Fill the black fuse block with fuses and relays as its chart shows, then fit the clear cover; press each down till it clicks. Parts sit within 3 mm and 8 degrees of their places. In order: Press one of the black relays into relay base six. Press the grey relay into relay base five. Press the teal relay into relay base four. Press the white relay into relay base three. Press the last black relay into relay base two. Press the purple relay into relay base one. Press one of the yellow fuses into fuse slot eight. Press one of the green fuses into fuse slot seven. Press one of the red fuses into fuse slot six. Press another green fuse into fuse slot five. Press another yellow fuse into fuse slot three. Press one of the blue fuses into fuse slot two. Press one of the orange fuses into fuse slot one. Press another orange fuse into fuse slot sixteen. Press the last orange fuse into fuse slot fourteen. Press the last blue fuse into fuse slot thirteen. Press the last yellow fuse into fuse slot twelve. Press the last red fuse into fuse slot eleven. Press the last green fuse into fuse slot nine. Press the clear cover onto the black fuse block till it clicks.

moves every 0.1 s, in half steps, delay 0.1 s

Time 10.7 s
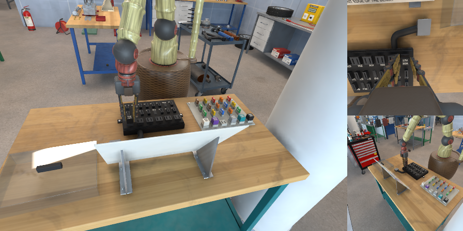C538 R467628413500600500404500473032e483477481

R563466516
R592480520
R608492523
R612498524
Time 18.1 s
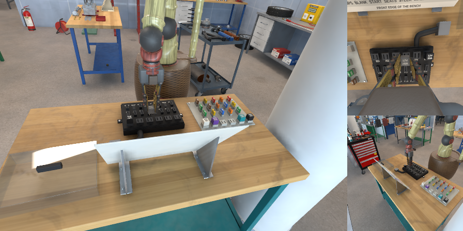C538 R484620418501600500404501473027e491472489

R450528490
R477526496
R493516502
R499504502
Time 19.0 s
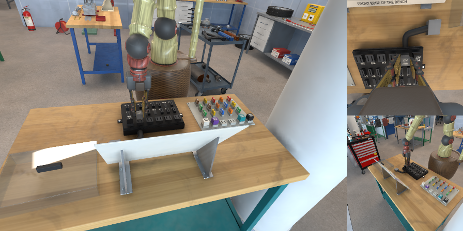C538 R477625416500600500404500473027e487475484

R503498503
hold
R500496503
hold
hold
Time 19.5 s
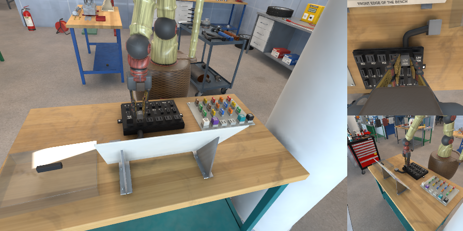C538 R477625416500600500404500473027e487475484

R500502503
R500508503
R500512503
R499512502
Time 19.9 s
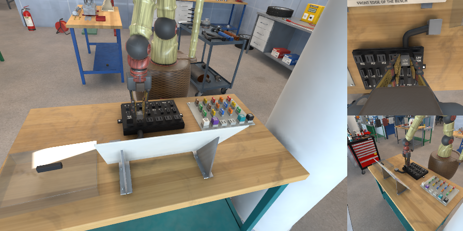C538 R477627416500600500404500473027e487476483

R499516502
R499520502
R500528503
R500532503
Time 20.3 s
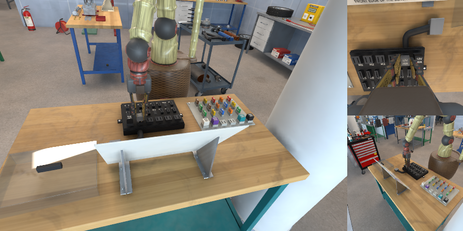C538 R477629416500600500404500473027e487478481

R500530503
hold
hold
R500508503
R500498503500500500510
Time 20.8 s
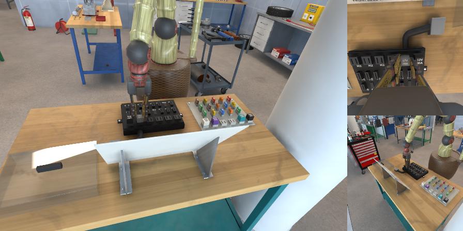C538 R477630416500600500404500473027e487478480

R500494503500500500505
hold
hold
hold
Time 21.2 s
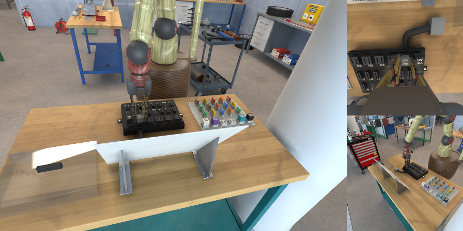C538 R477630416500600500404500473030e487478481

Re498500485
R499494502
R500480503
R507464504500500500504
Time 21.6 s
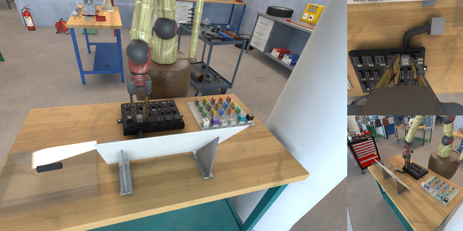C538 R477630416500600500404500473032e487477482

R532460509
R562466514
R592480520
R609492524
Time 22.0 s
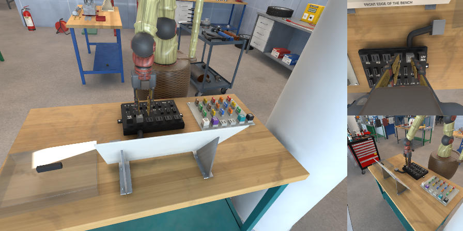C538 R486622418500600499404500473036e493472488

R614498525
R614500525
R614500525
R614500525
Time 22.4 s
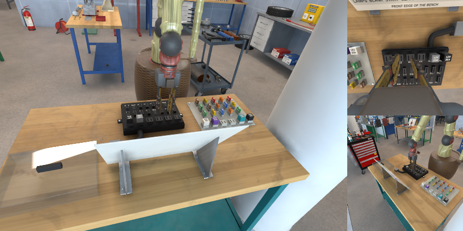C538 R510623423498600500404498473036e503471491

R612500524
R611502525
R611502525
R614500525
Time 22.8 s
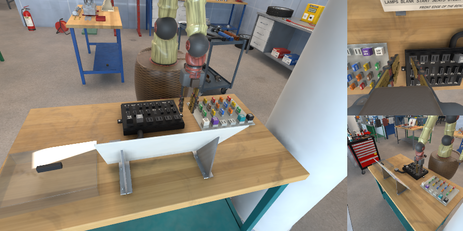C538 R534623428498600500404498473036e514472492

R612500524
R611500525
R612500524501500496500
R612500524
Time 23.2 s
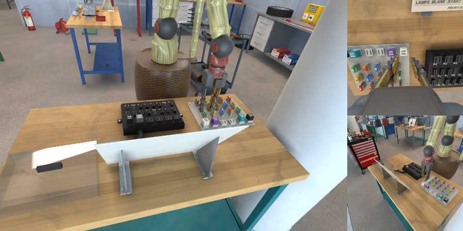C538 R558624433498600499404498473036e525474493

R612502524
R614500525
R614502525
R609506524
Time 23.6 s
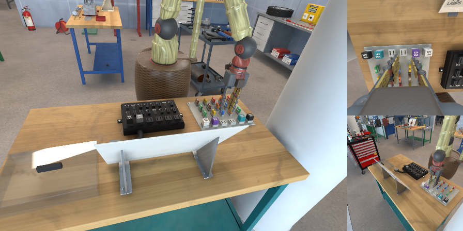C538 R582624438498600500404498473036e537478493

R593520521
R573530517
R545536510
R519530503
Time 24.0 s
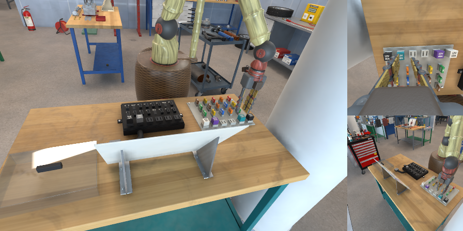C538 R601630442498600500404498473036e547484492

R502518501
hold
hold
hold
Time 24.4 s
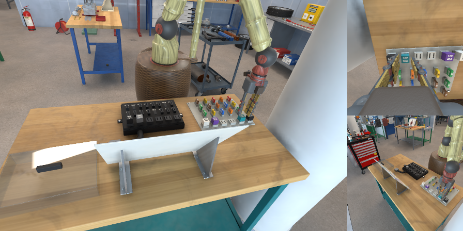C538 R602633443499600500404499473036e548486491

hold
hold
hold
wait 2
R496510502
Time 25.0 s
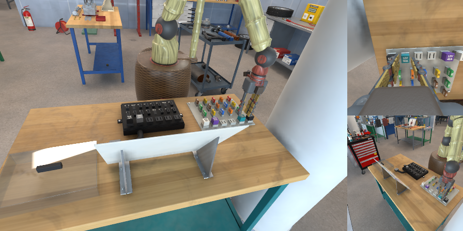C538 R602633442499600500404499473036e548486491

R496522502
R496526502
R499518502
R497508503
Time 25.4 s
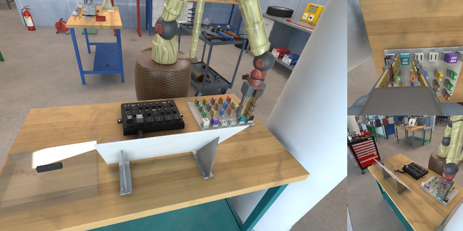C538 R602639442499600500404499473036e550489489

R497500503
hold
R499496502500500500464
hold
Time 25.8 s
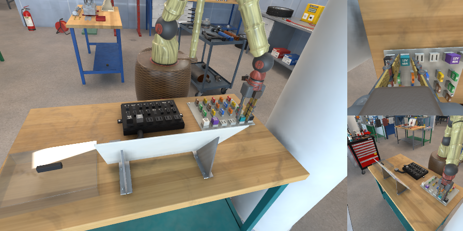C538 R602639443499600500404499473036e550489489

hold
hold
hold
hold
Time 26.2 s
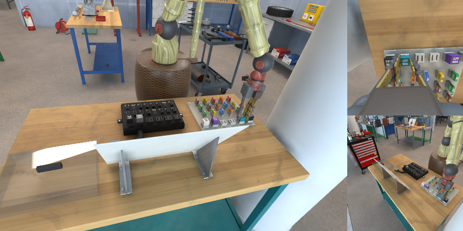C538 R602639443499600500404499473027e550489489

hold
hold
R496492502
R496478502
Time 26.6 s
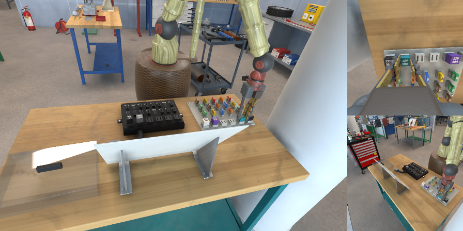C538 R602639443499600500404499473027e550489489

R496460502
R496436502
R489422501
R461426495
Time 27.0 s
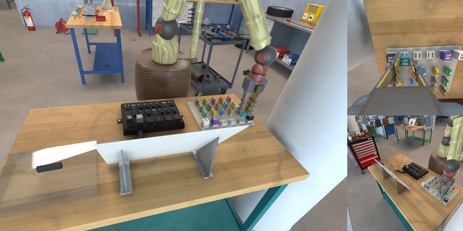C538 R601627442500600500404500473027e545482493

R430440489
R404460482
R391480479500500500500
R385494479
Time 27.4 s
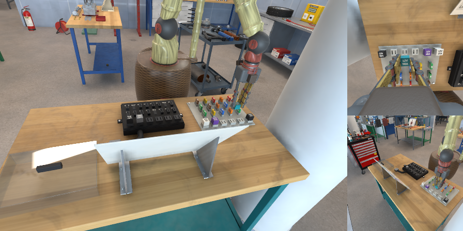C538 R583619439501600500404501473027e533475496

R385498479
R387498480
R385498482
R385496479
